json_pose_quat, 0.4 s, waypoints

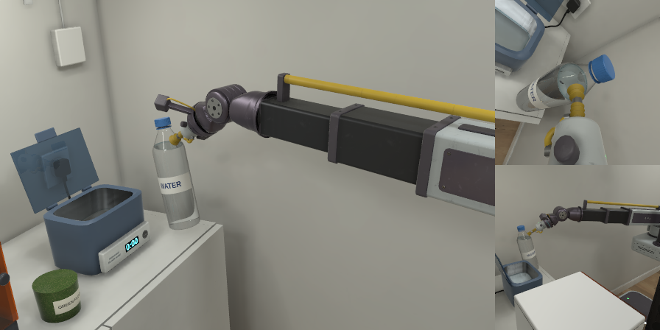R 294 867 215, 23 83 -51, 53 33 78, 0. Camera -569 267 529, 84 42 -34, 43 -90 -4
{"arm": {"position": [0.294, 0.867, 0.215], "rotation": [0.040, -0.303, -0.814, -0.495], "gripper": 0.000}}

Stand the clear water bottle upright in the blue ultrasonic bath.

{"arm": {"position": [0.245, 0.883, 0.329], "rotation": [0.065, -0.265, -0.820, -0.503]}}
